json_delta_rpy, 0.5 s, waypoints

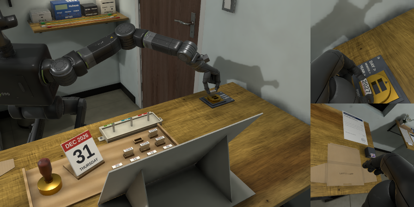R 435 20 1144, 0 0 -100, 100 0 0, 96, tips 15 -12 123, 21 106 124, 4 106 125, -13 107 122, -28 104 102. L 63 884 870, 23 15 -96, 50 -86 -2, 16, tips 15 -24 124, 15 -65 125, 6 -45 62, -10 -43 56, -22 -42 51. Base. Camera 1170 647 1475, -85 -2 -52, -2 100 0

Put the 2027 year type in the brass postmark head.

{"right": {"position": {"x": 0.0, "y": -0.2, "z": 0.0}, "rotation": {"roll": 0.0, "pitch": 0.1, "yaw": 0.0}}, "left": {"position": {"x": 0.2, "y": 0.3, "z": -10.1}, "grip": 0.01, "thumb": {"thumb_x": 1.8, "thumb_y": -19.6, "thumb_z": -5.6}, "index": {"index_x": 3.5, "index_y": 19.1, "index_z": -6.0}, "middle": {"middle_x": -0.1, "middle_y": 0.4, "middle_z": 0.1}, "ring": {"ring_x": -0.1, "ring_y": -0.2, "ring_z": -0.2}, "little": {"little_x": 0.3, "little_y": 0.0, "little_z": 0.1}}, "base": {"forward": 0.2, "left": 0.1, "turn_left": 0.0}}
